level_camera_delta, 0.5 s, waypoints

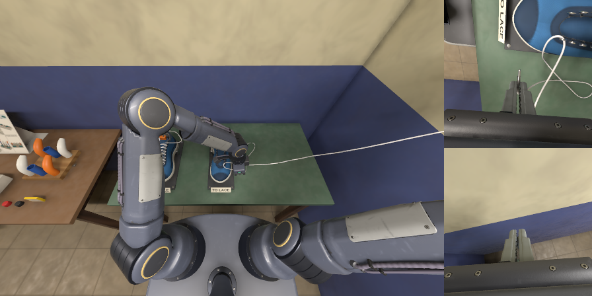R 634 170 231, 64 77 -9, -14 0 -99, 3. L 85 647 333, 16 99 4, -3 -4 100, 4. Base. Head 0 54. Camera 803, 0 81 59, 100 0 0

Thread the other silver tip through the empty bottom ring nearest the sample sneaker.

R500500500500500500497 L449498525506543493496
